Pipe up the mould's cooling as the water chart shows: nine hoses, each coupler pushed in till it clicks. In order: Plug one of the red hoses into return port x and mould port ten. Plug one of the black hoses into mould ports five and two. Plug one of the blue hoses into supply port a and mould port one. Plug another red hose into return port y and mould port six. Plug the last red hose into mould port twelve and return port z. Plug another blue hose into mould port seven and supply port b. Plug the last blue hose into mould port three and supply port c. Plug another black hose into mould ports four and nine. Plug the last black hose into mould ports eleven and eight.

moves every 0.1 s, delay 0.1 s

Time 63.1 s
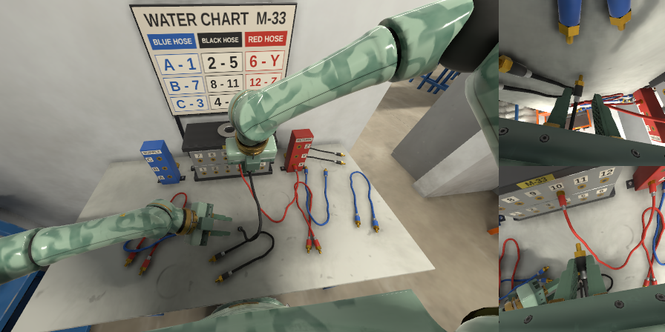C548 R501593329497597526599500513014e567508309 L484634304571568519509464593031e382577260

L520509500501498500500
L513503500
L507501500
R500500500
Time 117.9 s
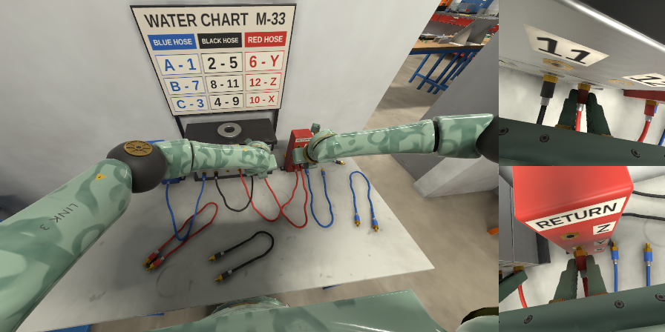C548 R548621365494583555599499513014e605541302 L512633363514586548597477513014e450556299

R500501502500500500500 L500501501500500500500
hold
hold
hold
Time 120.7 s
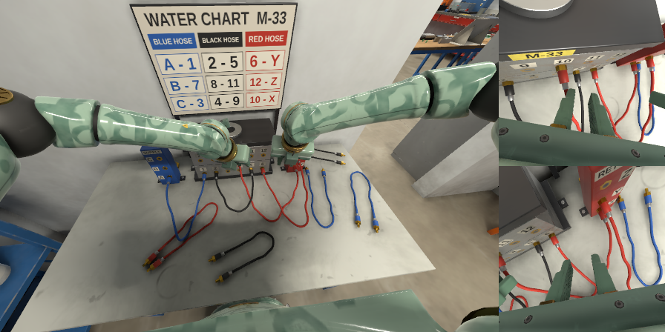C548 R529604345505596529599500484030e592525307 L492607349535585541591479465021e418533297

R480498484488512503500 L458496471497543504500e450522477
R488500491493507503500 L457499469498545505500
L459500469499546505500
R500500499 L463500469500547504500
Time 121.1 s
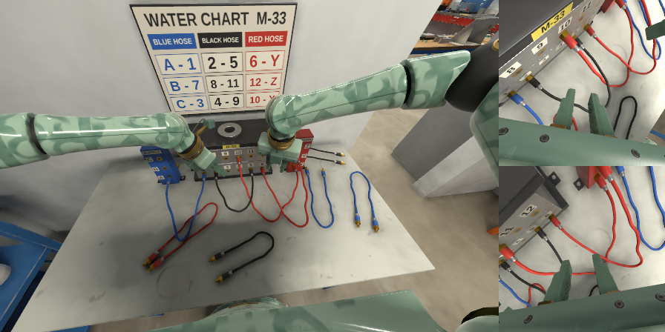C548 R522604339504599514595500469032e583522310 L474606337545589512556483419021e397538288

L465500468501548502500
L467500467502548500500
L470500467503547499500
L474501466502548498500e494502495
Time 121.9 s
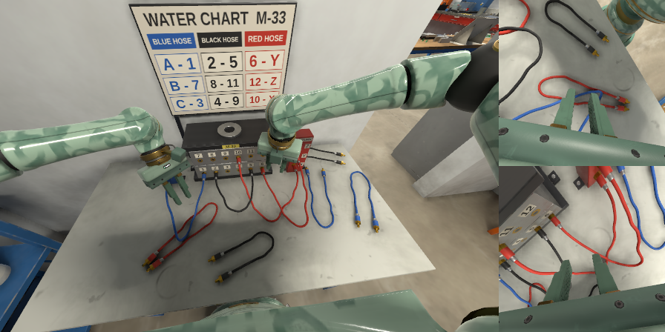C548 R522603339504599514595500469032e583522310 L450606310526589463431490428021e386544280

L480501467497547496500
L480501468496548496500e503497503
L479501469496548496500e503495503
L478504470495548497500
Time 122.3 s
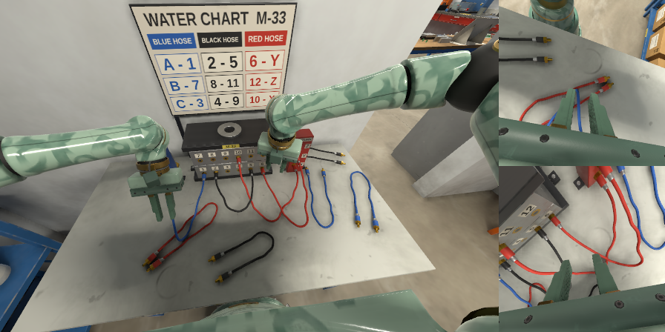C548 R522604339504599514595500469032e583522310 L442607297501586450401494488021e387545280

L478509470495548498500
L479519472495546499500
L480530474495544499500
L486541481496534500500
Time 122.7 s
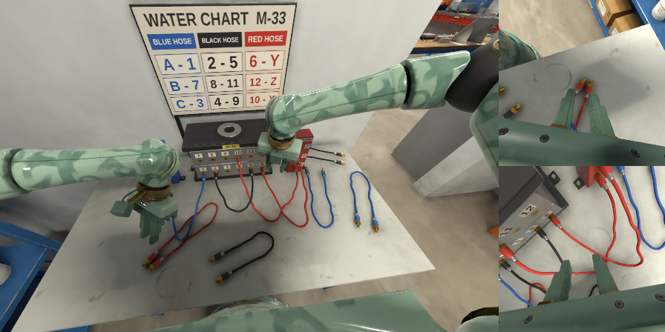C548 R522604339504599514595500469032e583522310 L433613285470583454415498553021e387547280

L492548488498521500500
L496543494499510500500
L498532497
L500518499
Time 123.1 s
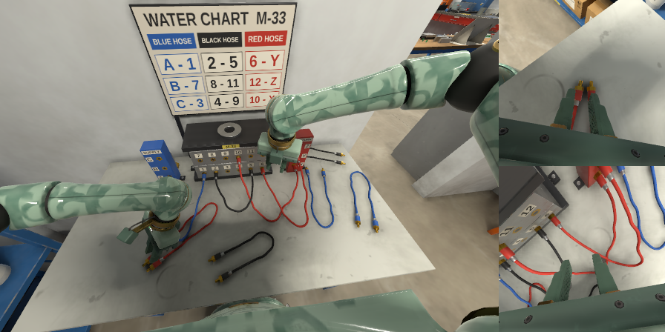C548 R522604339504599514595500469032e583522310 L430631281458582461433501574021e389561278

hold
hold
hold
hold
hold
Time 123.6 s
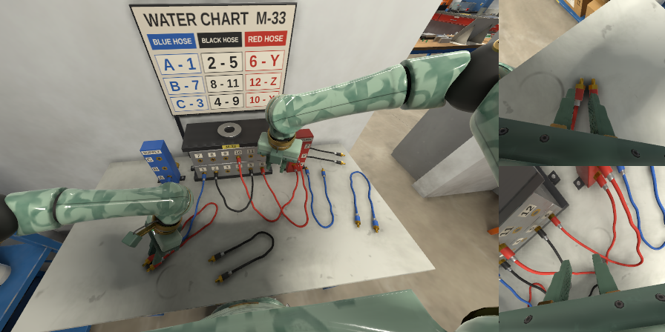C548 R522604339504599514595500469032e583522310 L430634281458582461433500574021e390565277

L504503501500500500495
L507507503
L508512505
L507516504
L505515502
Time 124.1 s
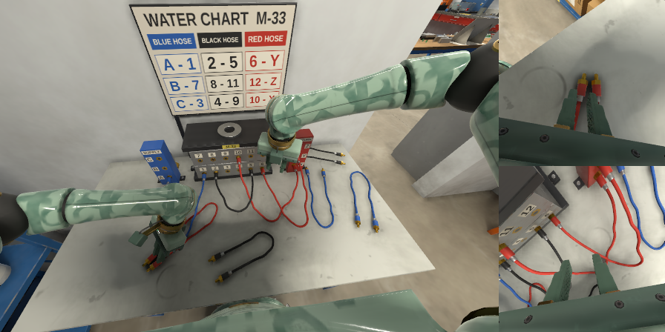C548 R522604339504599514595500469032e583522310 L432637282458582461433500574016e392567278

L502511500
L501508500
L500506500500500500491
hold
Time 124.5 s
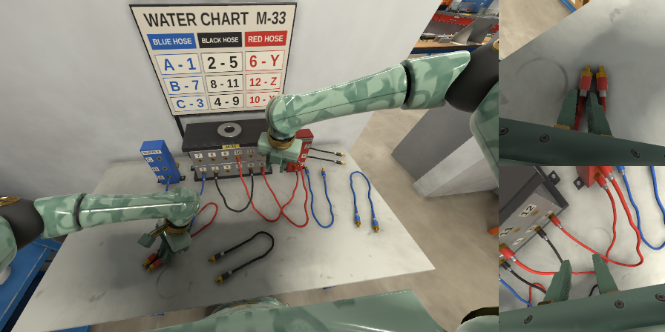C548 R522604339504599514595500469032e583522310 L433642283458582461433500574016e395571278

hold
L503498496501500500497
L506497492
L508499490
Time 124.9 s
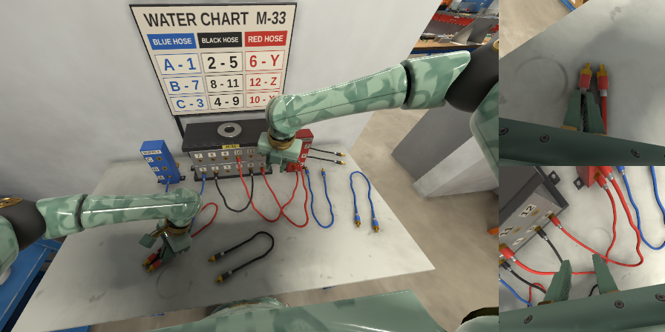C548 R522604339504599514595500469032e583522310 L434643283457582461433500574006e395571278

L507501492500500500518
L505502495
hold
hold
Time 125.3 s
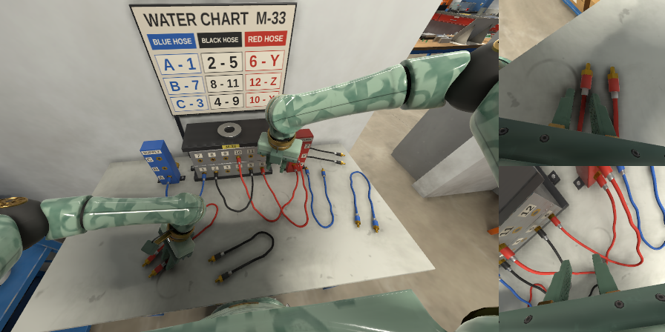C548 R522604339504599514595500469032e583522310 L436643280457582462433500574024e396572279

L499497499
L497488498
L494479497500500500508
L490477494
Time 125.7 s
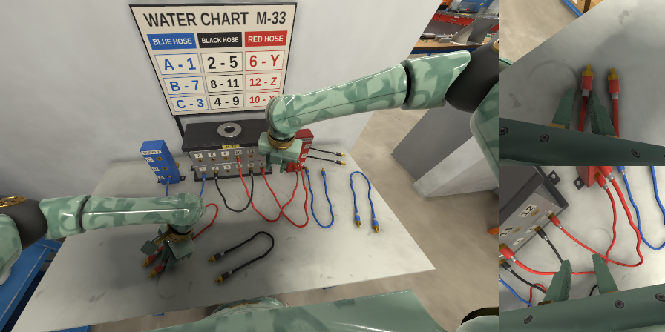C548 R522604339504599514595500469032e583522310 L436641279457582462433500574024e395571279

L488482492e486489494
L491490494
hold
hold
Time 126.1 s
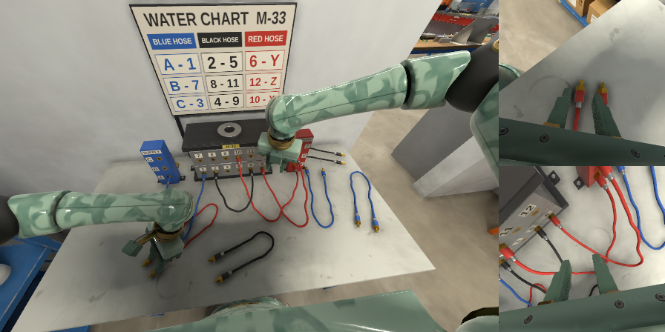C548 R522604339504599514595500469032e583522310 L432634277458582462433500574032e390566277

hold
L499504498499498501500
L497509497498496502500
L497515496498496502500
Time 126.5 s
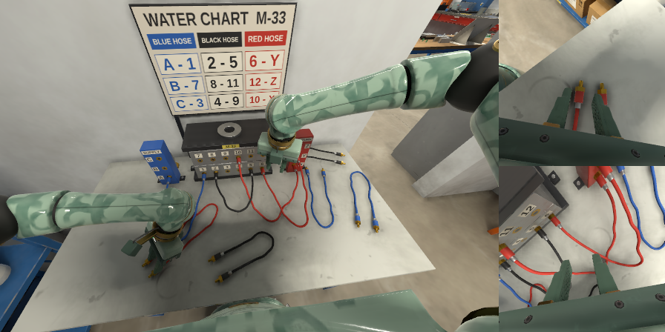C548 R522603339504599514595500469032e583522310 L432634277458582461432500573032e390566277

L498518497498497501500
L499517498499498500500
L500513499
L500509499
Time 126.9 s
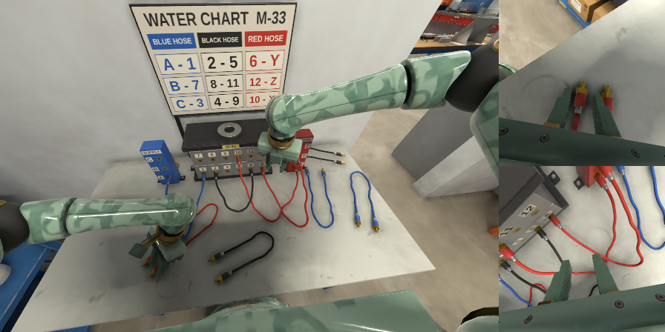C548 R522603339504599514595500469032e583522310 L431641275458579456429501570032e391571276

L500505499
L500502500
hold
L500502500500500500468
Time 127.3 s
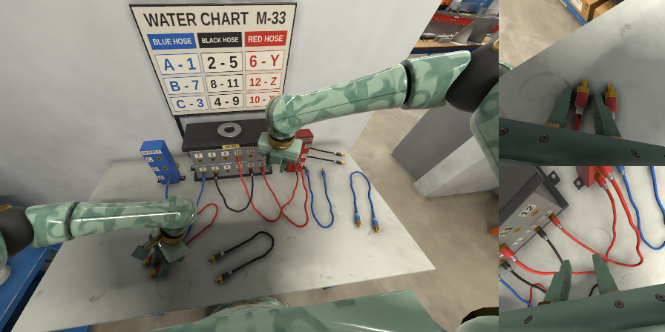C548 R522603339504599514595500469032e583522310 L431643275458580456428501570032e392572275

hold
hold
hold
hold
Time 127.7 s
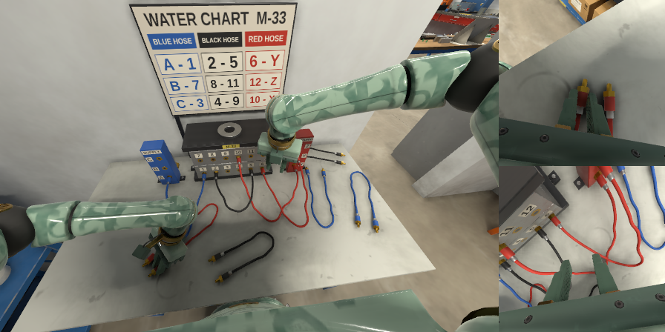C548 R522604339504599514595500469032e583522310 L431643276457579456428500570014e392572275

hold
R500497500 L499492500500498500500
R499495499 L498482501500495500500
R498493497499501500500 L497475505500489500500
R496493495497502501500 L498474507500483500500
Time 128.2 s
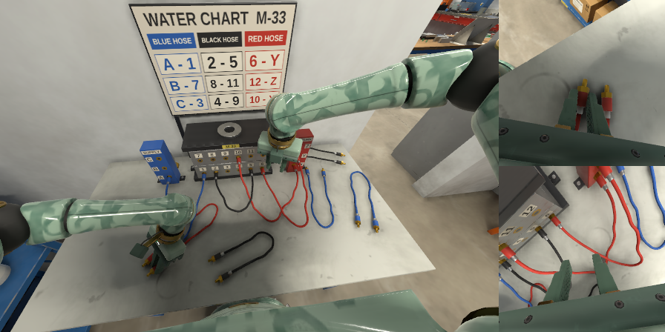C548 R522603339504599514595501469032e583522310 L430640276459580455426500567014e391569276

R494495494496503502500 L498473510501478500500
R493499493496504502500 L498474512501476499500
R492501491495504502500 L498475513501474499500
R492502491495504503500 L498476514502474500500
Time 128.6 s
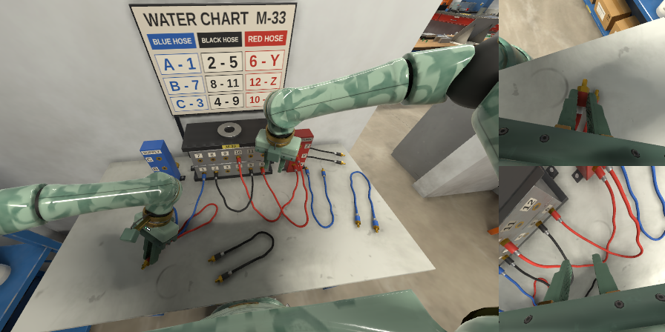C548 R519601337502600509594501465032e582521310 L429629280474581447410500544014e385561275

R492502491495504503500 L498477514502474500500
R492503491495504503500 L499478514502474500500
R491503492496504503500 L499479515502474500500
R491504492496504503500 L498479515502474501500
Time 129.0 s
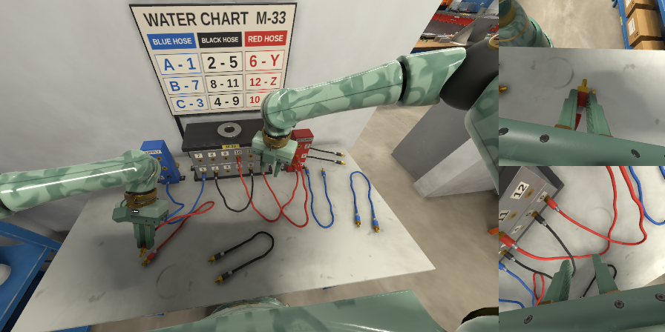C548 R516602333499600502591502459032e581522311 L429620285496582443400500507014e379553271

R492504491495504503500 L497479515502474501500
R493504491495503503500 L497479515502474501500
R492504491496503503500 L498479515502474501500
R492504492496504503500 L498479515502474501500
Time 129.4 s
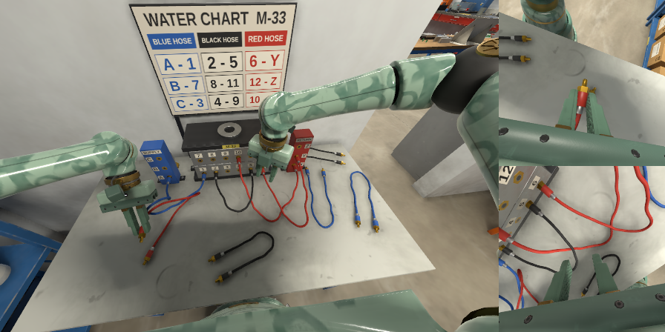C548 R513604330495600495589503454032e580524312 L428611292516584448405499470014e375548266

R492504492496504503500 L497479516502475502500
R492503492496504503500 L497479516502474502500
R492503491496504503500 L497478516502474502500
R492504491496504503500 L496478516502474502500
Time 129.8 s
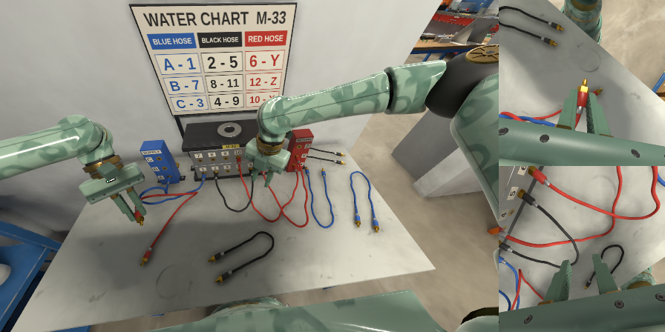C548 R509606327490599490586504449032e579526312 L427602298532586460423499437014e371544260

R492504492496503504500 L497477516502474502500
R492504492496503504500 L498476516502474502500
R492504492496504504500 L499475516501475503500
R492504491496504504500 L499474515501475503500
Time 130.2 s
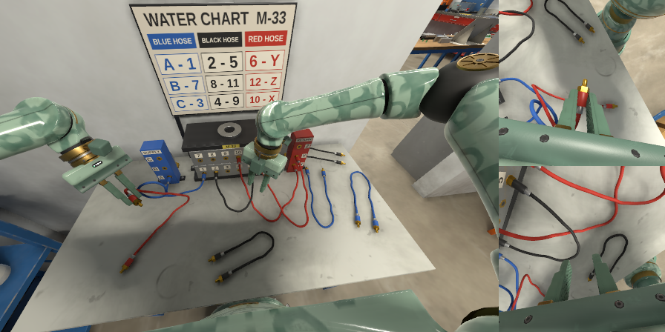C548 R506607323485598485583505445032e579529313 L426593305542588476452499412014e368540255

R492503492496504504500 L500473515501474503500
R492503492496504503500 L501471515501474503500
R491504492496503503500 L501470514501475503500
R492504493497503504500 L501472513500477503500
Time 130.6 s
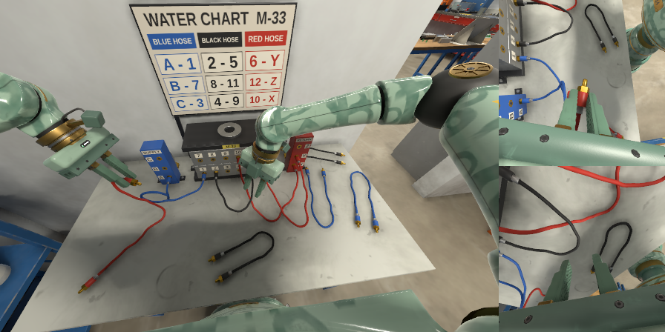C548 R502609320479596481580505440032e579531313 L426581312544590493487499401014e367536252

R495502495498502503500 L501482507500485502500
hold
hold
hold
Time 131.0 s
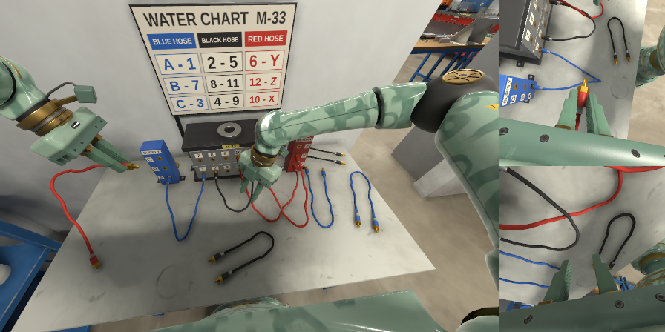C548 R500610318475594478578506437032e579534313 L426574315542591504510499400014e367532251

hold
R497501497499502502500 L501486504500490501500
R493502494498503503500e501504500 L502473509500480502500e502484500
R492503492497503504500 L504466510499476503500
